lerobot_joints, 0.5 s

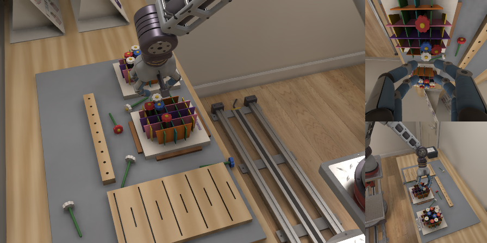R joints 36 30 106 -42 38 -5, 680 -433 150, -8 -46 -89, 100 0 -8, 32, tips 18 -24 147, 18 24 147, -18 23 147, -18 -24 147. Torso joints 438. Base. Camera 862 333 777, -23 -68 -70, -95 32 0
{"j1.pos": 36.5, "j2.pos": 29.7, "j3.pos": 106.5, "j4.pos": -41.9, "j5.pos": 38.2, "j6.pos": -5.2, "grip.pos": 25, "thumb_x.pos": 18.1, "thumb_y.pos": -24.3, "thumb_z.pos": 146.6, "index_x.pos": 18.4, "index_y.pos": 23.6, "index_z.pos": 146.9, "middle_x.pos": -18.4, "middle_y.pos": 23.5, "middle_z.pos": 147.2, "ring_x.pos": -18.4, "ring_y.pos": -23.5, "ring_z.pos": 147.2, "t1.pos": 437.8, "forward.pos": 0.0, "left.pos": 0.0, "turn_left.pos": 0.0}

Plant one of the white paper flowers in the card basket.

{"j1.pos": 37.0, "j2.pos": 32.9, "j3.pos": 105.9, "j4.pos": -43.8, "j5.pos": 36.9, "j6.pos": -3.6, "grip.pos": 25, "thumb_x.pos": 18.1, "thumb_y.pos": -24.4, "thumb_z.pos": 146.5, "index_x.pos": 18.4, "index_y.pos": 23.8, "index_z.pos": 146.8, "middle_x.pos": -18.4, "middle_y.pos": 23.6, "middle_z.pos": 147.1, "ring_x.pos": -18.4, "ring_y.pos": -23.6, "ring_z.pos": 147.1, "t1.pos": 437.8, "forward.pos": 0.0, "left.pos": 0.0, "turn_left.pos": 0.0}
